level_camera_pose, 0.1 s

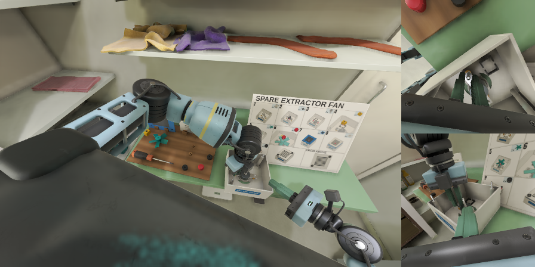R 256 469 185, -58 25 78, 80 0 60, 0. L 148 522 257, 0 100 1, 85 -1 53, 14. Base. Camera 1418, 0 74 67, 100 0 0
R564617296442525578580500560000 L537630314500600501585499553014 B500500500

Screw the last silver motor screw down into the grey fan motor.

R564618296442526577580500560000 L537630314500600501552499585014
